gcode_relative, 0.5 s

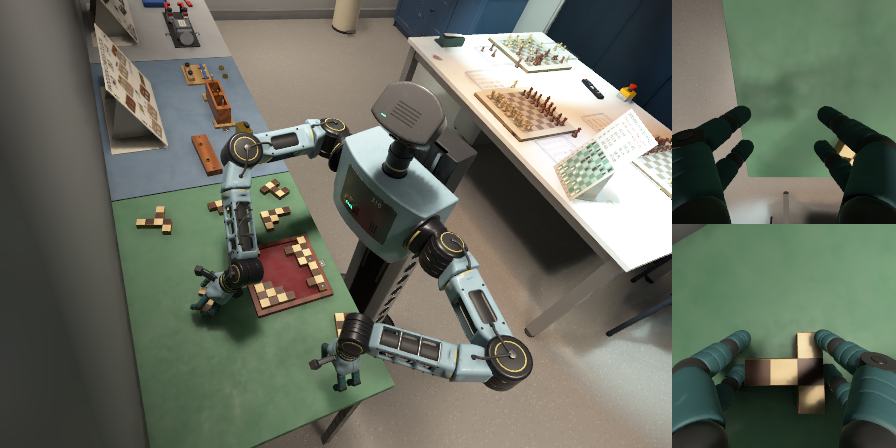R 541 -110 29, 36 -38 -85, -73 -68 0, 56, tips 19 -37 131, 19 35 131, -19 44 131, -19 -45 131. L 367 272 91, 0 0 -100, -22 -97 0, 59, tips 19 38 131, 19 -37 131, -19 -38 131, -19 38 131. Base. Camera 737 450 1101, -49 -42 -76, -79 59 18

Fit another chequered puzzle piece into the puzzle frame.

T1 G91 G1 X-9.6 Y3.1 Z34.5 A0.0 B0.0 C-4.9 S55.6
T1 M100 (thumb) 0.0 -1.3 0.0
T1 M100 (index) 0.0 4.5 0.0
T1 M100 (middle) 0.0 5.3 0.1
T1 M100 (ring) 0.0 -5.4 0.1
T2 G91 G1 X0.0 Y0.0 Z0.0 A0.0 B0.0 C0.0 S59.3
